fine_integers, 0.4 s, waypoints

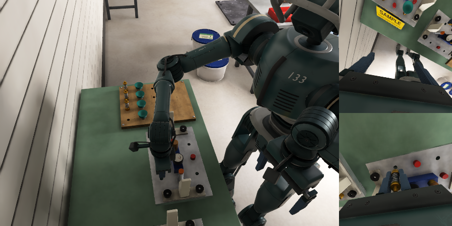R 491 -21 120, -1 0 -100, -25 -97 1, 21. L 315 259 353, 0 0 -100, 0 -100 0, 110. Base. Camera 675 425 902, -30 -63 -72, -91 41 2
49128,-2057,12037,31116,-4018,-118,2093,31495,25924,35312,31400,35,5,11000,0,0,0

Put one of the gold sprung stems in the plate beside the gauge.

49048,-2109,10678,31128,-4023,-92,1105,31485,25928,35316,31400,35,8,11000,14,-5,-3
